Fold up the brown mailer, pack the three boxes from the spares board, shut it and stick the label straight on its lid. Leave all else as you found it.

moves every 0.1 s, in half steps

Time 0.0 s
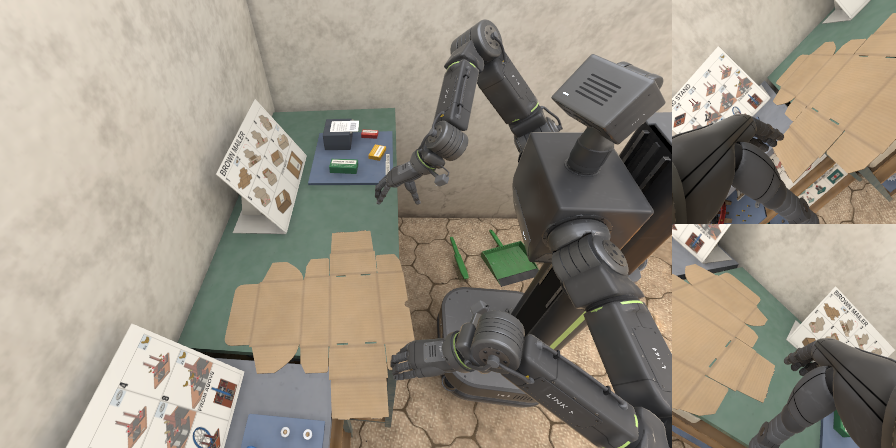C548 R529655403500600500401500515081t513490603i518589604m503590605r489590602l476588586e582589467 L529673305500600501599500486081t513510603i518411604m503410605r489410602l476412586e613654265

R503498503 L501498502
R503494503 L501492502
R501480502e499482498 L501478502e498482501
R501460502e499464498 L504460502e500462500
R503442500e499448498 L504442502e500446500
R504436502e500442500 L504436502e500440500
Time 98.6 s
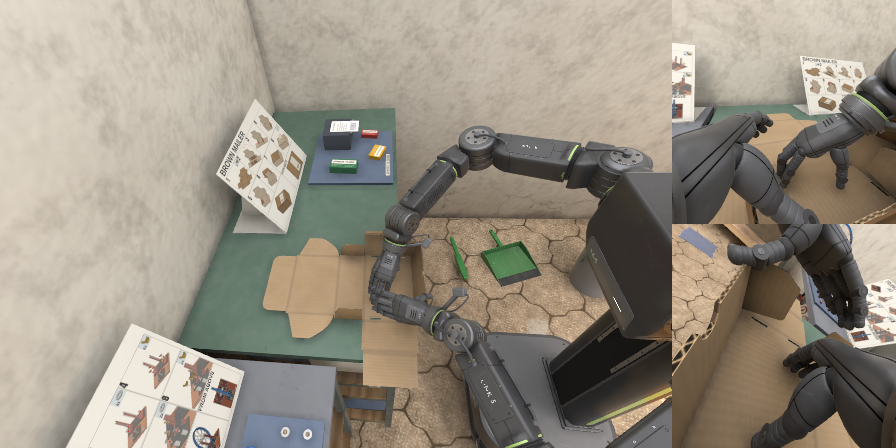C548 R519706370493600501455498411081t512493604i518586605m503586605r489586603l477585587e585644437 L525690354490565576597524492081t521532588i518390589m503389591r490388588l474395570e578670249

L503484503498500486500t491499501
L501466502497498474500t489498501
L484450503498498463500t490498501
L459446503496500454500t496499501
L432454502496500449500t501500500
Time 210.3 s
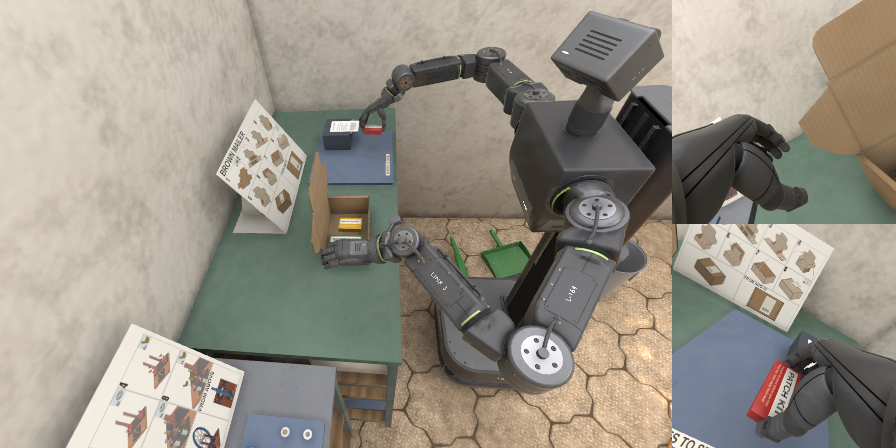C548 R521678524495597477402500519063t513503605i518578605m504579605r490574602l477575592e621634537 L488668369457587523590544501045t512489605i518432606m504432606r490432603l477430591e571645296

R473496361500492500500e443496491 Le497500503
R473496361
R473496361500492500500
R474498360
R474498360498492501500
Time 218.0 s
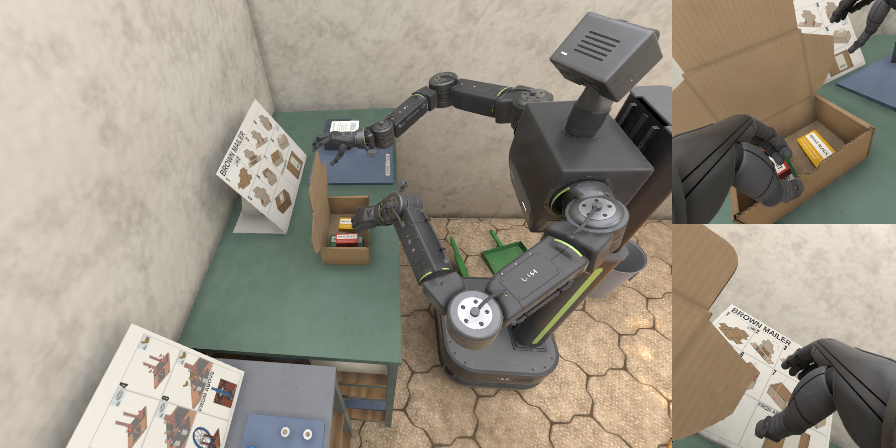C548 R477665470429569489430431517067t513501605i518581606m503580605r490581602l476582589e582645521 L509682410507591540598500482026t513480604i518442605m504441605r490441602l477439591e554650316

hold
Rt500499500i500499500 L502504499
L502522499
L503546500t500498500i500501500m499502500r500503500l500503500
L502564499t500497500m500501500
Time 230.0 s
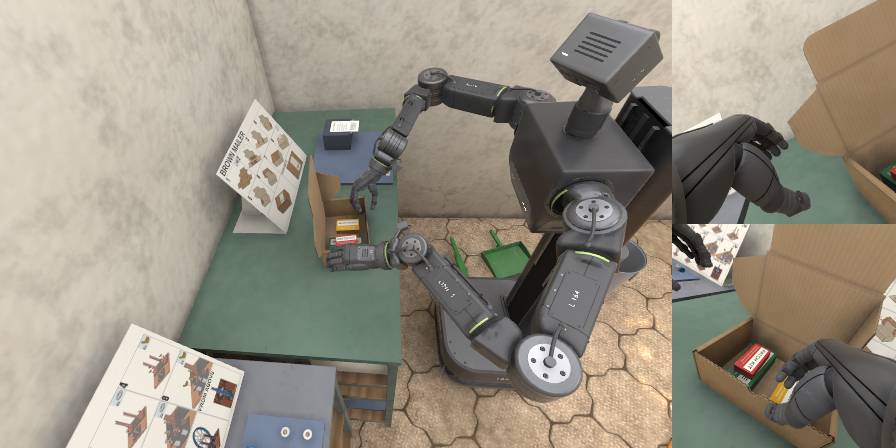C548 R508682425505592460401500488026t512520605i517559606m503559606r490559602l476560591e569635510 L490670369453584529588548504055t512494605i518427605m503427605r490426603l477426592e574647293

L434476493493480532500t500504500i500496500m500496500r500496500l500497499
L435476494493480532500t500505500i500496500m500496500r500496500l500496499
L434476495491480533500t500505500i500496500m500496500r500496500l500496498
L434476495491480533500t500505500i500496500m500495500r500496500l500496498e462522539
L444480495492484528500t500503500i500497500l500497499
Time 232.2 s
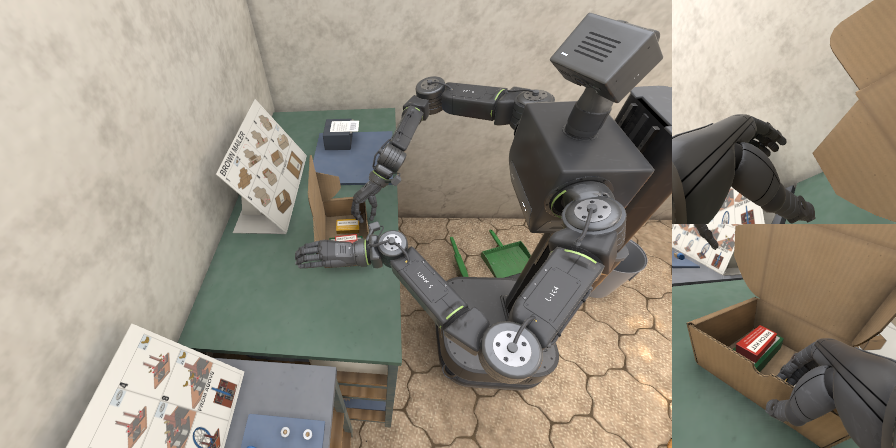C548 R508694425505592460401500487017t512525605i517554606m503555605r490556602l477556591e569642509 L473665367429569515571569514070t512502605i518420605m503419605r490419603l477419589e566653302

hold
Rt500506500i500494500m500495500r500496500l500495500
Rt500506500i500494500m500495500r500494500l500496500
Rt500506500i500494500m500495500r500494500l500496500
Rt500506500i500494500m500495500r500495500l500496500
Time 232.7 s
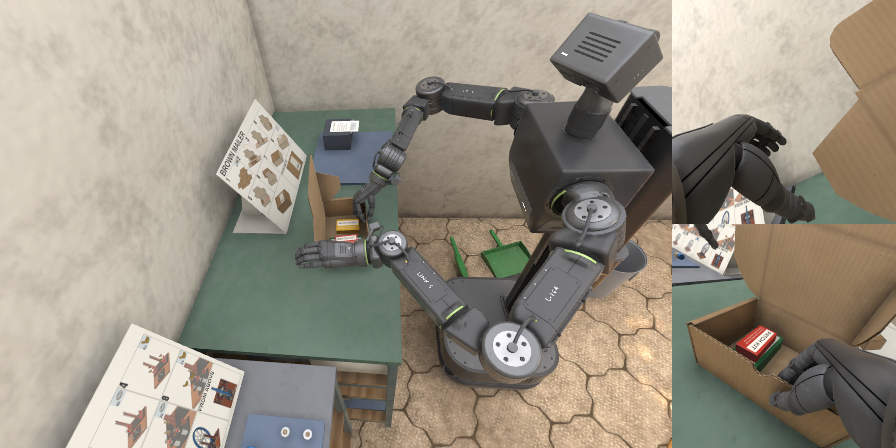C548 R508694425505592460401500487002t512532605i517546606m503547605r490548603l477549592e569642509 L473665367429569515571569514070t512502605i518420605m503419605r490419603l477419589e566653302

Rt500502499i500498499m500495500r500494500l500496500
Rt501507497i500495498m500499499r500492500l500493500
Rt502515494i499491496m500498498l500493500
Rt503523490i499487495m500496497l500495500
Rt503524489i499486494r501495498
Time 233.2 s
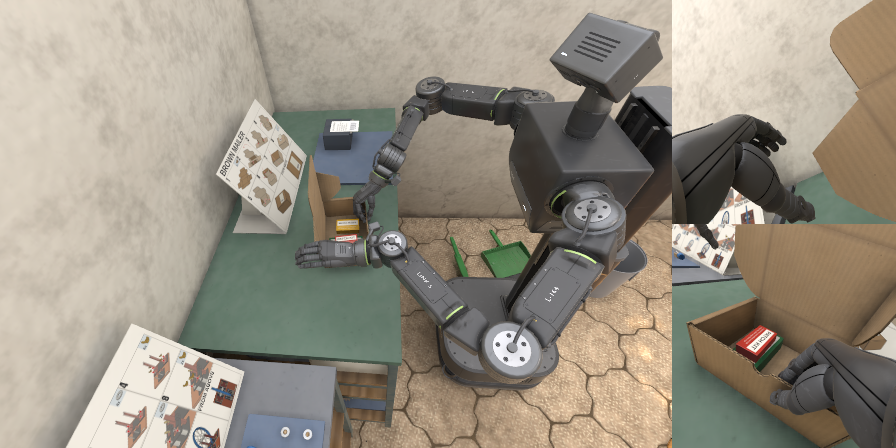C548 R508694425505592460401500487000t513534605i517545606m503545605r489543604l476541592e569642509 L473665367429569515571569514070t512502605i518420605m503419605r490419603l477419589e566653302

Rr501494497
R501506502t502523489l501499500
R501514502
hold
hold
hold
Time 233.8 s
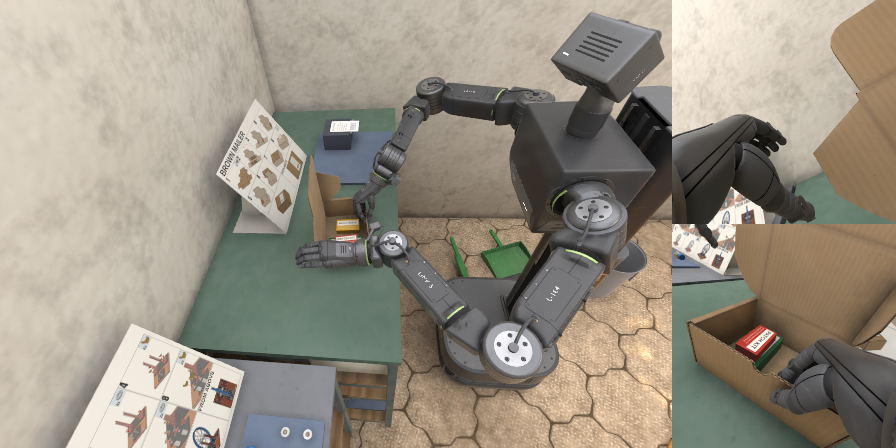C548 R508695425505592460401499486000t513534605i518545606m503544604r489542603l477541592e569643509 L473664367429569515571569514070t512502605i518420605m503419605r490419603l477419589e566653302

R503512500
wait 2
L473502502
L449504504500498500500
L437504519
L446502535
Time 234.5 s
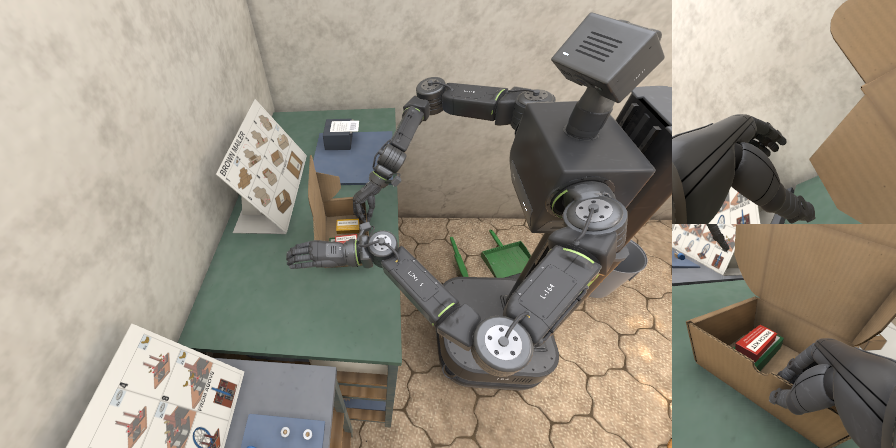C548 R508695425505592460401499486000t514534605i518545606m503544604r489542603l477541592e569643509 L466665368429569514571569514070t512502605i518420605m503419605r490419603l477419589e563654306

L474502547
Rt500523489m501498499r501494497l499499500 L505500553e476506533
L540502548e492504512
L563502541
L576502544t503501500
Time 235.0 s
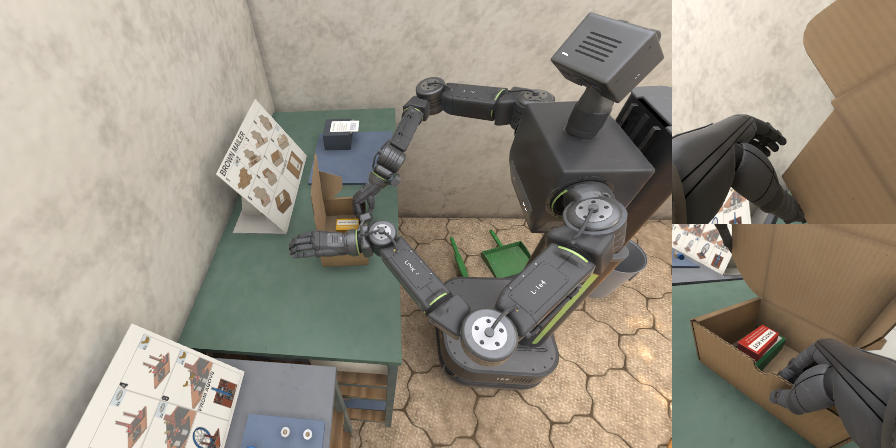C548 R507695425505592460401499487000t514535604i519545606m504544604r489541603l476540592e569643509 L468666375429569514571569514069t508501604i518420605m503419605r490419603l477419589e559655310

L575502549502500499500t506501500
L562504558508498491500t507501500
L544506559516496482500t508501500
Rt499522490i498485494l501500500 L523506549525502474500t507501500
L507506536531512469500t506501500
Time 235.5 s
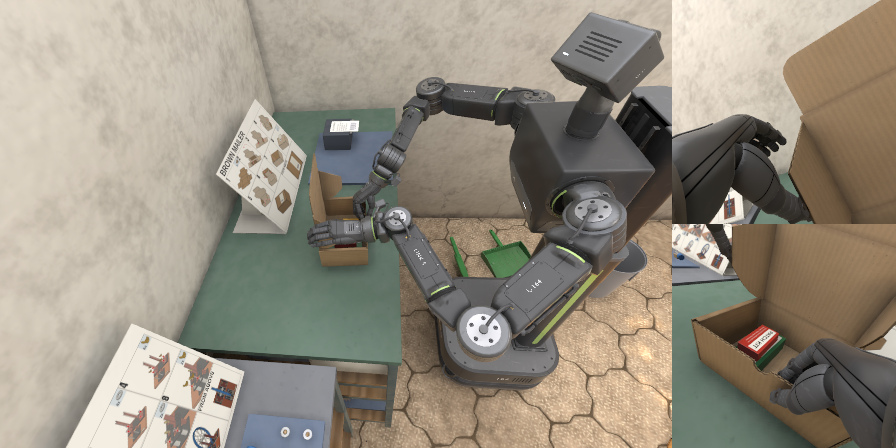C548 R508695425504591460401499487000t514535604i519545606m504544604r489541603l477540592e569643509 L479667385435574519576562520070t514502604i518420605m503419605r490419603l477419589e558658313

L494504524536520468500
L490504516538524468500e504484486
L489502512540526469500t502500500
L489502512540526469500t500498500i500501500m500502500r500501500l500501501
Rt498522490i496484493m500498500r502493497 L489504512538526468500t499492501i500503501
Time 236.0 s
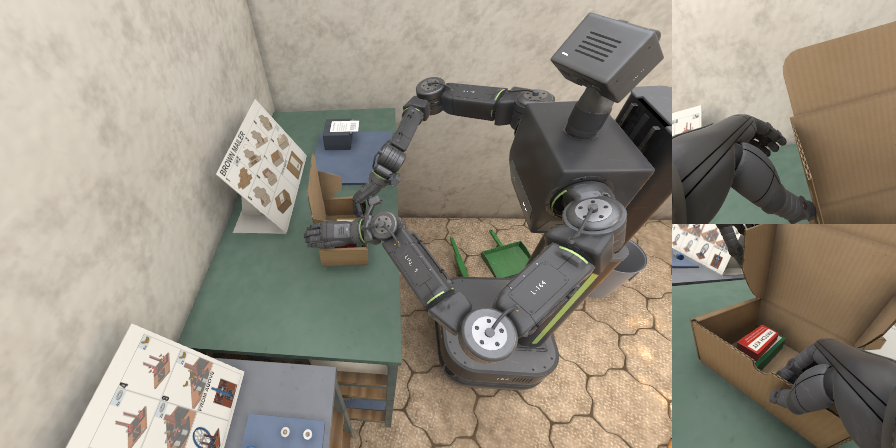C548 R508695425504591460401499487000t514534605i520545606m504544604r489541603l477540592e569643509 L478668390457577546590539518069t513501604i518420605m503420605r490420603l477419590e559656311

L489504515537524466500t500483501i500508501m500504500
L489504515537524466500t500499500i500501500m500501500
L487506516537524466500t501500500m500502500r500501500
L489504515532522470500t501501500i500498500r500504500l500503501
L490504516531518474500t502487499i500506500m500504499r500507500l500506502
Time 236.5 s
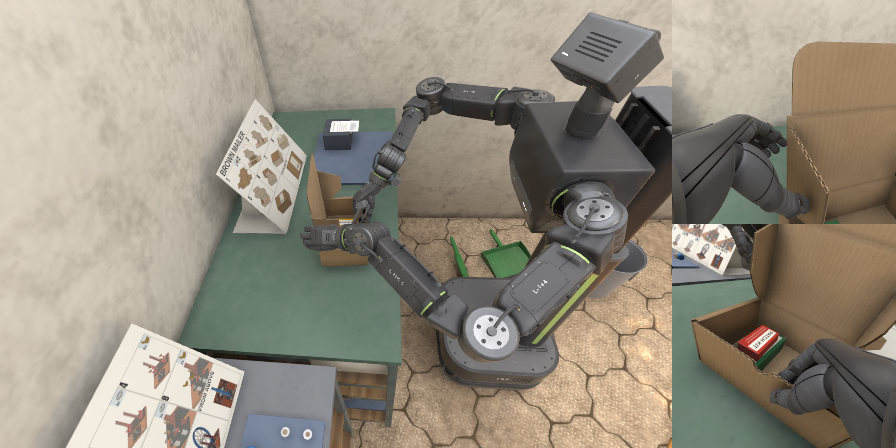C548 R508695425504591460401499487000t513534605i518545606m504544605r490541603l477540592e569643509 L476670393483571568598515509060t510495605i518423606m503423605r490422603l477421590e558653311

L493500516525514479500t503473496i499514500m500508499l500505502
L494500515519510482500t504469494i499516499m500509499l500504501
L494500515516508484500t505464487i500521496m500514498r500504500l500504500
L497500515513508487500t502514502i501500500m500503501r500506500
L497500515511506491500t501526504i501496500m500500501
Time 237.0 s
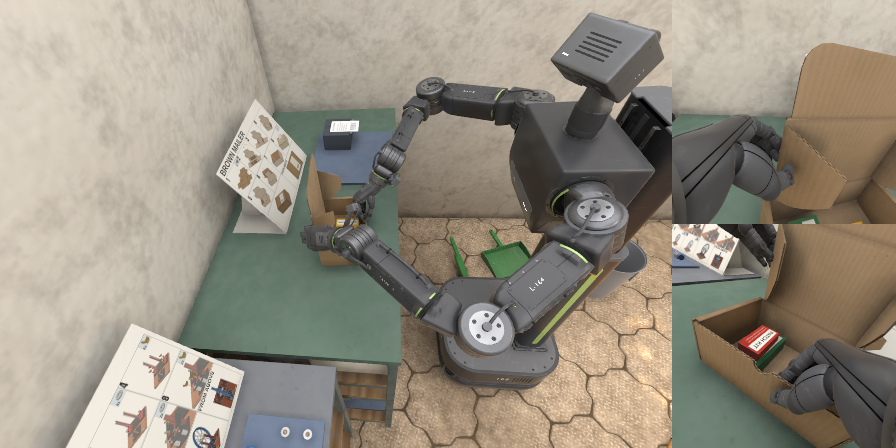C548 R508695425504592460401499487000t513534605i518545606m504544605r490541603l477540592e569643509 L475670396496563577600502504021t512470601i518438605m503435604r490431603l477429592e557653313

L500500516t501532506i501495501m500500502r500506500l500505500
L500500513t502520501i500499500m500501500
L503500510502500499500t501501500i500503500m500503500l500503500
L503500510i500504500m500503500r500503500l500504500
L503500510t500488500i500505500m500505500r500505500l500505500
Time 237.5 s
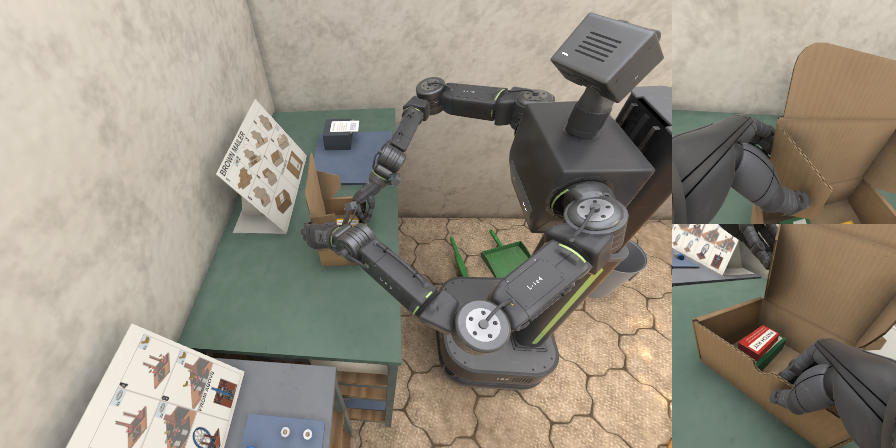C548 R508695425504591460401499487000t513534605i518545606m504544605r490541603l477540592e569643509 L475669398498561579600501502044t512493605i518437605m503436605r490436603l477433592e556653314

L502500509t500488500i500504500l500506500e494494505
Re497498497 L501500510t501485499i499508499m500504499r500505500l500505500
Lt503472492i499515495m500507497r500506498
L499498508t505463485i499522492m501511496r500508498
L498500507t504469487m501508497r500509497
